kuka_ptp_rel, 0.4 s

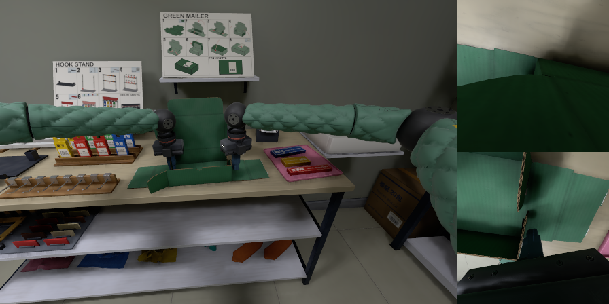R joints 99 36 -97 103 96 -87 43, 761 -87 49, 0 0 -100, 40 -92 0, 0. L joints 106 39 -111 97 100 -77 56, 823 174 18, 2 -1 -100, 2 -100 1, 3. Torso joints 451. Base. Head -5 29. Camera 149 -8 457, 87 -7 -48, -8 -100 0

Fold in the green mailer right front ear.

R: PTP_REL {A1 -0.11, A2 -3.60, A3 0.56, A4 0.57, A5 -0.07, A6 -0.16, A7 -7.59}
R: GRIP(0.3)
L: PTP_REL {A1 0.06, A2 0.08, A3 0.00, A4 0.19, A5 -0.07, A6 0.02, A7 0.12}
L: GRIP(0.3)
